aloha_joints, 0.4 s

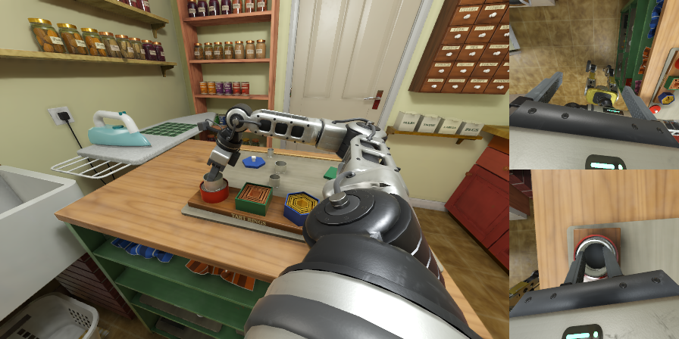R joints 54 90 -45 112 -87 71 -2, 430 -397 104, 43 17 -89, 40 -92 2, 32. L joints 167 11 -147 58 -17 115 -156, 366 169 456, 0 0 -100, 0 -100 0, 110. Torso joints 462. Base. Head -59 30. Camera 86 -78 386, 44 -75 -49, -86 -51 0
[2.916, 0.184, -2.559, 1.019, -0.305, 2.009, -2.725, 1.00, 0.944, 1.575, -0.782, 1.952, -1.511, 1.238, -0.035, 0.29, 0.462, 0.000, 0.000, 0.000, -1.034, 0.517]

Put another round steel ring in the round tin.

[2.916, 0.184, -2.559, 1.019, -0.305, 2.009, -2.725, 1.00, 0.877, 1.589, -0.840, 1.964, -1.547, 1.120, -0.038, 0.31, 0.462, 0.000, 0.000, 0.000, -1.033, 0.517]
